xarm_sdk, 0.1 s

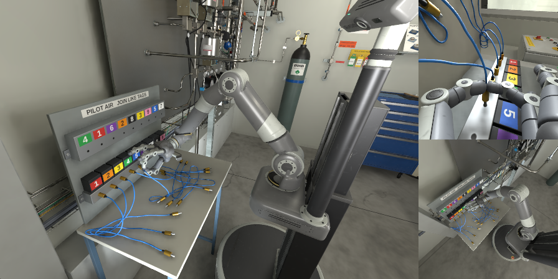R 625 243 849, 14 95 -27, -3 28 96, 0, tips 0 -15 158, 30 94 177, 0 6 160, -30 93 177. Camera 97 750 1353, 36 -82 -45, -90 -43 6
arm.set_servo_cartesian([625.2, 243.4, 849.2, 105.7, 3.8, 172.5])
arm.set_gripper_position(0)
arm.move_thumb(0.0, -15.4, 157.7)
arm.move_index(30.3, 94.0, 176.8)
arm.move_middle(0.0, 6.5, 160.3)
arm.move_ring(-30.3, 93.4, 176.5)

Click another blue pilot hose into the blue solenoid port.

arm.set_servo_cartesian([627.0, 237.6, 851.2, 105.7, 3.8, 172.3])
arm.move_thumb(0.0, -11.3, 155.5)
arm.move_index(30.3, 95.0, 175.9)
arm.move_middle(0.0, -1.5, 155.8)
arm.move_ring(-30.3, 94.4, 176.6)
